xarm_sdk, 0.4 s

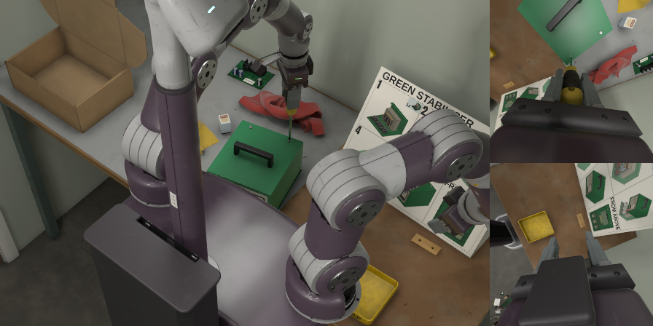R 428 -251 1099, 27 42 -87, 96 -19 21, 54. L 515 213 1090, 1 0 -100, 60 80 1, 33. Base. Camera -528 -502 2313, 50 41 -76, 63 -77 0
right.set_servo_cartesian([428.1, -250.6, 1099.3, 166.6, -27.1, 85.2])
right.set_gripper_position(489)
left.set_servo_cartesian([514.7, 213.0, 1089.9, 179.4, 0.6, 143.3])
left.set_gripper_position(300)
base.move(0.0, 0.0, 0.0)

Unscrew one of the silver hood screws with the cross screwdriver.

right.set_servo_cartesian([428.1, -250.6, 1099.4, 166.6, -27.0, 85.2])
left.set_servo_cartesian([513.1, 209.9, 1089.1, 180.2, 0.7, 198.1])
left.set_gripper_position(0)
base.move(0.0, -0.1, 0.0)
